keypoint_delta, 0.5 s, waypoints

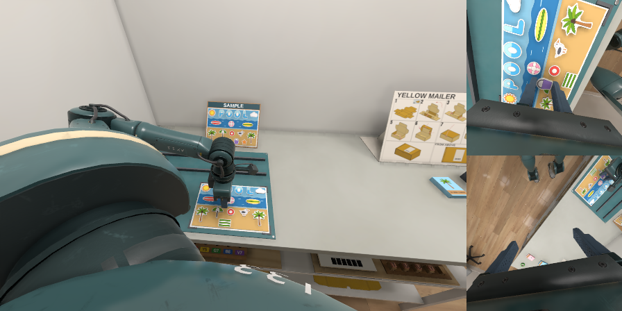R 327 43 124, 0 100 0, -71 0 71, 110. L -27 499 334, 0 100 0, -8 0 -100, 30. Base. Head 45 42. Camera 548, 0 67 74, 100 0 0

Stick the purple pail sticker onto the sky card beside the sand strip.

R500500500 L541525441501501504500501495
